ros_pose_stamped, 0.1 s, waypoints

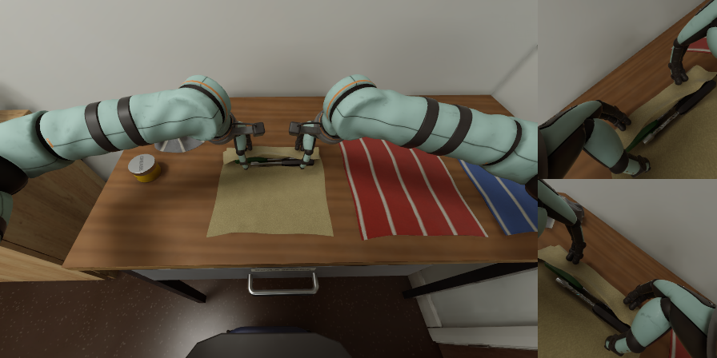R 551 -78 155, -13 21 -97, 99 0 -13, 52, tips 12 7 104, 18 72 105, 3 72 105. L 551 51 155, -13 -21 -97, -99 0 13, 53, tips 12 -6 105, 18 -72 105, 3 -72 105. Base. Head 0 39. Camera 212 0 525, 59 0 -81, 0 -100 0
right_pose: {position: {x: 0.5510, y: -0.0782, z: 0.1550}, orientation: {x: -0.707, y: -0.697, z: -0.027, w: 0.121}}
right_gripper: {position: 0.0521}
right_thumb: {thumb_x: 0.0121, thumb_y: 0.0072, thumb_z: 0.1043}
right_index: {index_x: 0.0181, index_y: 0.0719, index_z: 0.1054}
right_middle: {middle_x: 0.0033, middle_y: 0.0720, middle_z: 0.1052}
left_pose: {position: {x: 0.5507, y: 0.0515, z: 0.1546}, orientation: {x: 0.707, y: -0.697, z: 0.027, w: 0.120}}
left_gripper: {position: 0.0529}
left_thumb: {thumb_x: 0.0120, thumb_y: -0.0064, thumb_z: 0.1045}
left_index: {index_x: 0.0178, index_y: -0.0720, index_z: 0.1052}
left_middle: {middle_x: 0.0035, middle_y: -0.0719, middle_z: 0.1052}
base: {forward: 0.0000, left: 0.0000, turn_left: 0.000}
head: {pan: -0.002, tilt: 0.680}

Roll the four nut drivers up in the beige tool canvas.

right_pose: {position: {x: 0.5411, y: -0.0783, z: 0.1537}, orientation: {x: -0.706, y: -0.698, z: -0.035, w: 0.113}}
right_gripper: {position: 0.0525}
right_thumb: {thumb_x: 0.0122, thumb_y: 0.0069, thumb_z: 0.1043}
right_index: {index_x: 0.0181, index_y: 0.0721, index_z: 0.1054}
right_middle: {middle_x: 0.0034, middle_y: 0.0722, middle_z: 0.1052}
left_pose: {position: {x: 0.5408, y: 0.0513, z: 0.1536}, orientation: {x: 0.707, y: -0.698, z: 0.034, w: 0.113}}
left_gripper: {position: 0.0533}
left_thumb: {thumb_x: 0.0122, thumb_y: -0.0061, thumb_z: 0.1045}
left_index: {index_x: 0.0178, index_y: -0.0722, index_z: 0.1052}
left_middle: {middle_x: 0.0035, middle_y: -0.0721, middle_z: 0.1052}
base: {forward: 0.0008, left: -0.0003, turn_left: -0.001}
head: {pan: -0.015, tilt: 0.678}
